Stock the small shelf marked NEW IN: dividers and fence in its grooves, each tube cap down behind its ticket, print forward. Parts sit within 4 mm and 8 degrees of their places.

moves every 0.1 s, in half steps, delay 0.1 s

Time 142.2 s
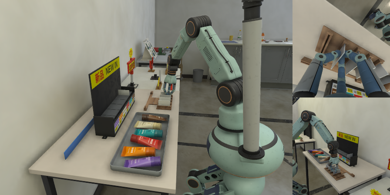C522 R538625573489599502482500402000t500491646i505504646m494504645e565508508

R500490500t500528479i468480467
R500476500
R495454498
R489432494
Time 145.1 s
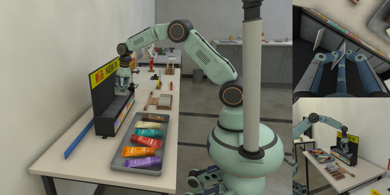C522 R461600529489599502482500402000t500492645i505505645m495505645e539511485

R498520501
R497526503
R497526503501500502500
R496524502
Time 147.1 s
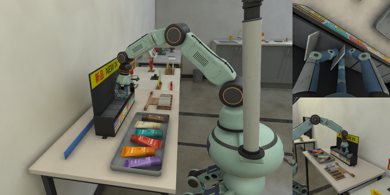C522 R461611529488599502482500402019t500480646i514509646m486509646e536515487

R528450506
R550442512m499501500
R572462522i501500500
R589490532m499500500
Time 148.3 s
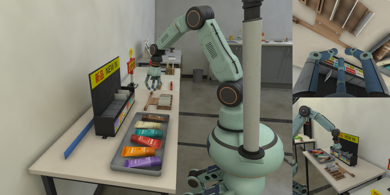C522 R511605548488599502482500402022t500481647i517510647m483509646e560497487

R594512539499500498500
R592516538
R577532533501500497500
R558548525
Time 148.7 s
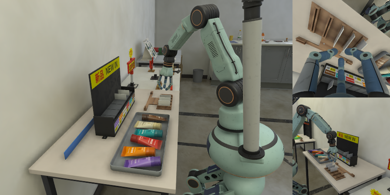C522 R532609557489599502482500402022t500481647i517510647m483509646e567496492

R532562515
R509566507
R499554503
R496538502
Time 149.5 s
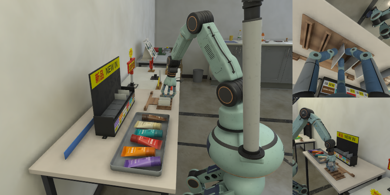C522 R536625559489599502482500402022t500481647i517510647m483509646e565503500

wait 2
Rt500505500i495497500m504498500
hold
Rt500505500i495497500m504498500
Rt500505500i495497500m504498500
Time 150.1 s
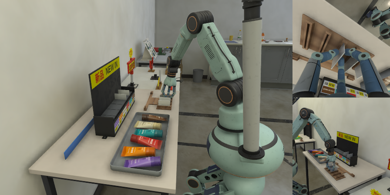C522 R536625559489599502482500402013t500486647i512507647m487508646e565503500

Rt500505500i495497500m504498500
Rt500505500i495497500m504498500
Rt500501500i499499499m504497500
Rt500500499m505497500
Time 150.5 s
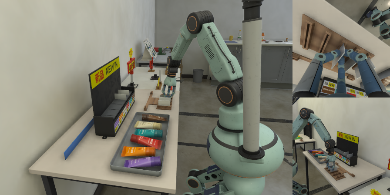C522 R536625559489599502482500402006t500489647i509506648m490506647e565503500

Rm505497499
Rt500502499i498499499m502498499
Rt500514493i484491490m515491489
Rt500525485i472484477m527484476
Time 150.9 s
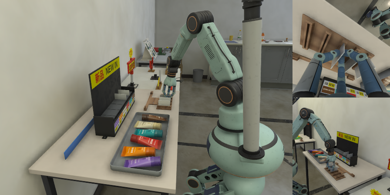C522 R536625559489599502482500402001t500489647i507505646m494504646e565503500

Rt500531478i466480466m534480465
Ri468480468m533480467
R500490500m532480468
R500476500t500528480
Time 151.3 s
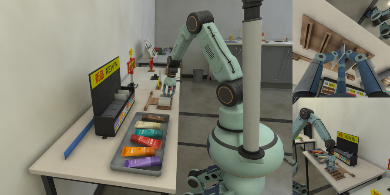C522 R536625559489599502482500402000t500492646i505504645m495504645e565502500

R494454496
R485434489
R467424477
R447428466
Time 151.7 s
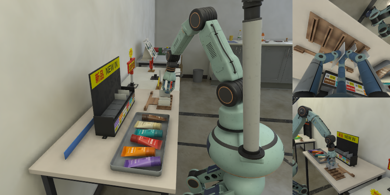C522 R532612557489599502482501402000t500492646i505504645m495504645e567497492

R431444455
R421464446
R415480442
R413488441
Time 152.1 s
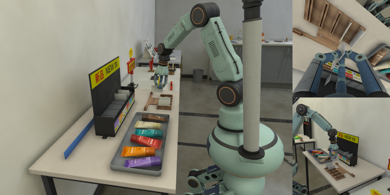C522 R516603545490599503482501402000t500492646i505504645m495504645e564494484

R412492439
R413492441
R413492441
R412492439
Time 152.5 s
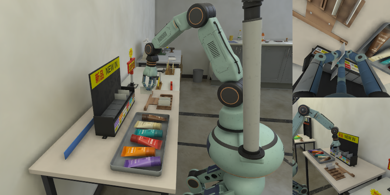C522 R497601532490599503482501402000t500492646i505504645m495504645e559495480

R414492439499500503500
R414492440
R413494443
R413494443
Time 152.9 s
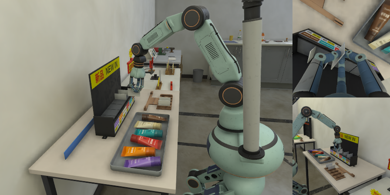C522 R478599519490599503482501402000t500492646i505504645m495504645e551499477

R419504451
R422516463
R437526479
R458526494
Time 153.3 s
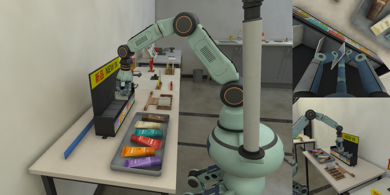C522 R462602511490599502482501402000t500492646i505504645m495504645e541506477

R478518500
R490508502
hold
R500500500
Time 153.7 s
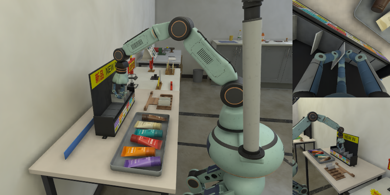C522 R458604511489599502482500402000t500492646i505504645m495504645e538508478

R500500500
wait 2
R496506502496500502500
R494512502495500504500
R494516502497500503500
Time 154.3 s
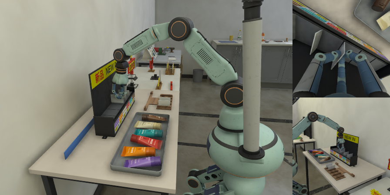C522 R458606511488599500482498402000t500492646i505504645m495504645e538509478

R498514501
R500514500
R500516500
R500520500
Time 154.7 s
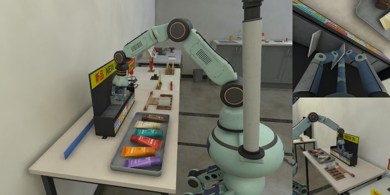C522 R457609511487599500482498402000t500492646i505504645m495504645e537510479

R500520500
R500512500
R500504500
hold
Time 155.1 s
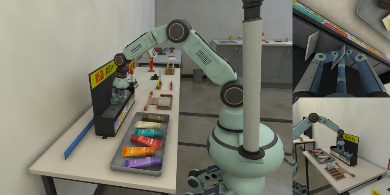C522 R457611511487599500482498402000t500492646i505504645m495504645e536511479

hold
Rt500515491i482489487m518489486
R500502500t500499500i499500500m501500500
Rt500498500i502501500m498501500
Rt500497500i503502500m497502500
R500502500t500492500i507504500m492504500
R500498500t500490500i508503501m492504501
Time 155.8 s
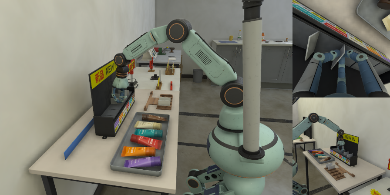C522 R457611511487599500482498402005t500488646i508506645m492506646e536511479

R504484498t500494500i507503501m493503501
R511468500
R531450507m498500500
R554444516i502500501
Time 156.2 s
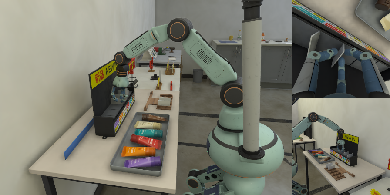C522 R459607511487599500482498402021t500480646i515510646m485510647e540507478

R578466530m499500500
R591494542
R595508547499500498500
R596510549
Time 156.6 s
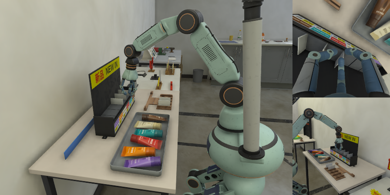C522 R476601518487599500482497402022t500480646i517509647m484510647e551499478

R598510548501500497500
R598510548
R595510547503500497500
R595510547
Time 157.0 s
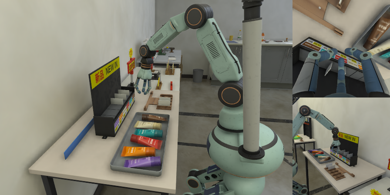C522 R498603529487599500482498402022t500480646i517509647m484510647e560495480

R595510547
R595510547501500497500
R595512545
R595514545503500497500
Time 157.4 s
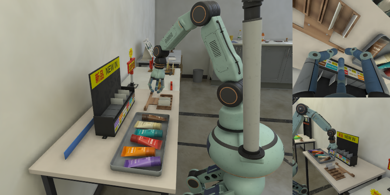C522 R519606539488599501482499402022t500480646i517509647m484510647e567493482

R580528540
R561548533
R533564521
R511568511
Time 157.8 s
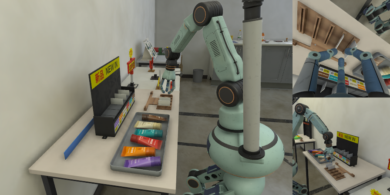C522 R534614547489599502482500402022t500480646i517509647m484510647e567495489

R500556504
R496538502
R497520499
R499510498
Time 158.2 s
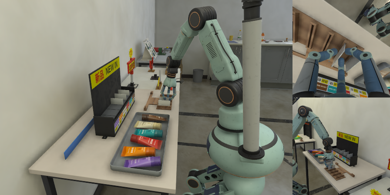C522 R534625548489599502482500402022t500480646i517509647m484510647e564499494

hold
hold
hold
Rt500504501i495497500m504497500
hold
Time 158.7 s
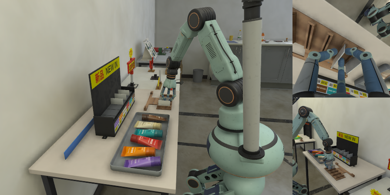C522 R534625548489599502482500402021t500481646i516509647m484509647e564499494

Rt500504500i494497499m504497500
Rt500506500i494497500m505498500
Ri495497500m505498500
Rt500505500i495497500m505498500
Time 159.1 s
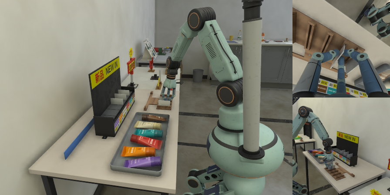C522 R534625548489599502482500402007t500488647i509505647m490506647e564499494

Rt500502500i494497500m505497500
Rt500500499i495497499m505497499
Rt500507497i492495495m507495496
Rt500520489i479487483m520488484
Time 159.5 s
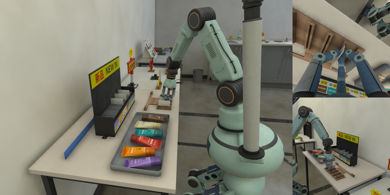C522 R534625548489599502482500402002t500488647i507504648m493504647e564499494

Rt500529481i468481469m531482470
Rt500531478i466479465m533480466
R501492502i466479464m533480466
R501478502t500529479
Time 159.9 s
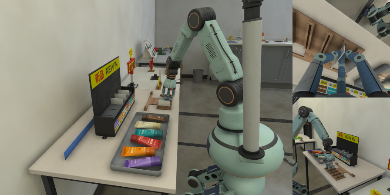C522 R534625548489599502482500402000t500491646i505504646m495504646e565499493

R495458498
R488438492
R473430481i466479465
R454428467
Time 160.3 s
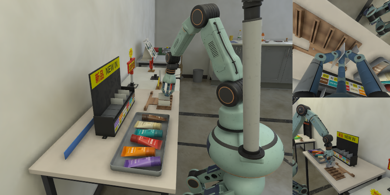C522 R531613546489599502482500402000t500492646i505504646m495504646e567494486

R440440454
R429460445
R423476441
R420486438
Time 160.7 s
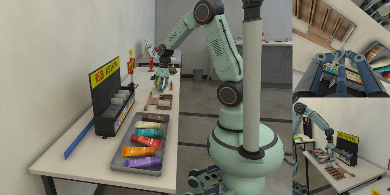C522 R517603535490599503482501402000t500492646i505504646m495504646e567491478

R420492438
R420494438
R421494440
R421492440
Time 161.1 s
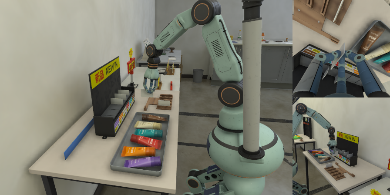C522 R499601521490599503482501402000t500492646i505504646m495504646e562492474

R420494438
R420494438499500503500
R421492440
R420492438
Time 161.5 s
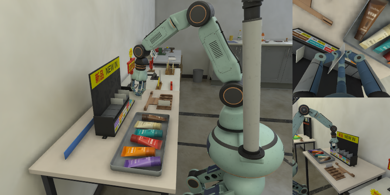C522 R482600507490599503482501402000t500492646i505504646m495504646e555495472

R421494440
R423498441
R425506451
R429518465
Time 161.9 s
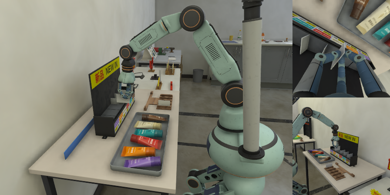C522 R465599495490599503482501402000t500492646i505504646m495504646e546500470

R442524481
R460524493
R480516500
R492508501
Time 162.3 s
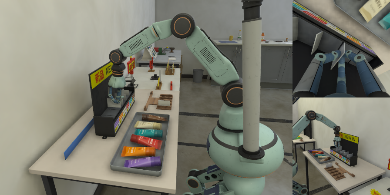C522 R456604492490599502482500402000t500492646i505504646m495504646e538506470

hold
hold
R500500500
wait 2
R498504501
R494508502
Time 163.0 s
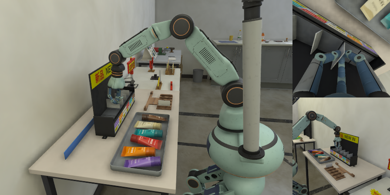C522 R455604492489599502482500402000t500492646i505504646m495504646e538506470

R494512502
R496514502
R500516500
R500518500
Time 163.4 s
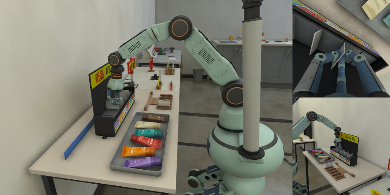C522 R454607493489599502482500402000t500492646i505504646m495504646e537508471

R500520500
R500520500
R500514500
hold
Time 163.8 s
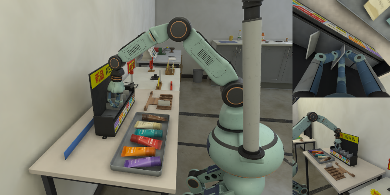C522 R454611493489599502482500402000t500492646i505504646m495504645e535509471

hold
Rt500515491i480488485m519488486
R500502500t500499500i499500500m501500500
Rt500498500i502501500m498501500
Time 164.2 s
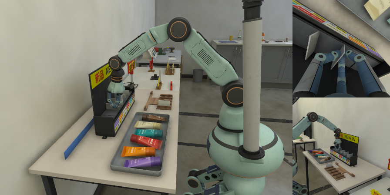C522 R454611493489599502482500402000t500490646i505505647m494505646e535509471

Rt500497500i503502500m497502500
Rt500491500i510505500m491504500
R502498499t500489500i509504500
R504486500t500494500m493503500
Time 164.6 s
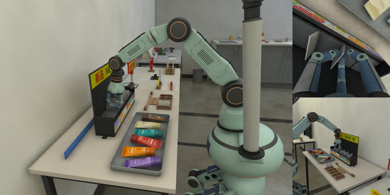C522 R454611493489599502482500402016t500481646i513509647m487508646e535509471

R509472501t500499500
R526454506i502500500
R547446513
R566462529m499500501
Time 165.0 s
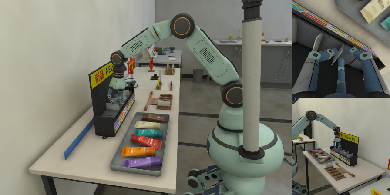C522 R460602494489599502482500402022t500480646i516509647m484510646e542503470

R580490542
R587506548
R587510548
R586510546
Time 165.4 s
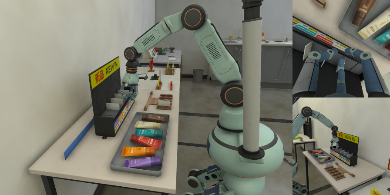C522 R479602504489599502482500402022t500480646i517509647m483510647e553496472

R587508548
R587508548
R587510548
R589510547
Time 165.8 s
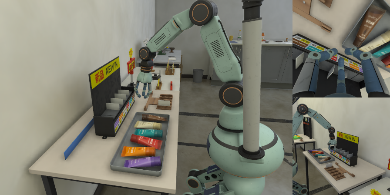C522 R498604515489599502482500402022t500480646i517509647m483510647e562491473

R587510548
R587510548
R587510548
R586510546501500497500
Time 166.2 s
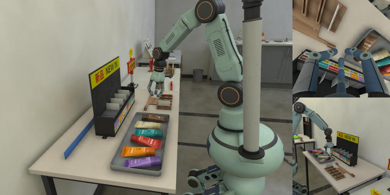C522 R517606525488599502482500402022t500480646i517509647m483510647e568489474

R584516545
R566534539
R547552530
R525562518
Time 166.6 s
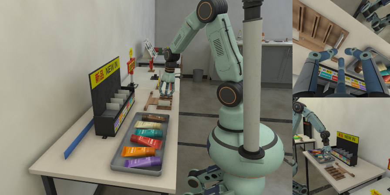C522 R531613534489599502482500402022t500480646i517509647m483510647e569491479

R506562508
R498552501
R497536499
R497518499
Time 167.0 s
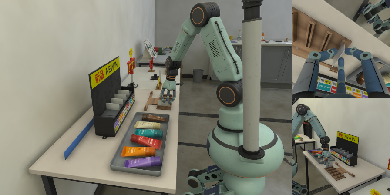C522 R532624535489599502482500402022t500480646i517509647m483510647e566494485

R498508501500500500500
hold
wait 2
Rt500504501i495497500m505497500
hold
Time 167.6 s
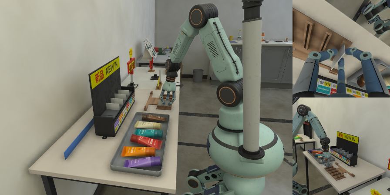C522 R532626535489599502482500402022t500481646i517509647m483510647e564495487

Rt500505500i495497500m505497500
Rt500506499i495497499m506497499
Rt500506500i495497500m505497500
Rt500505500i495498500m505497500
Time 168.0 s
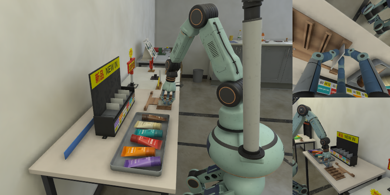C522 R532626535489599502482500402008t500487647i510506647m490506647e564495487

Rt500499500i497499500m505497500
Rt500506497i493496496m508495496
Rt500518490i479487485m521487484
Rt500528481i469482471m531482470
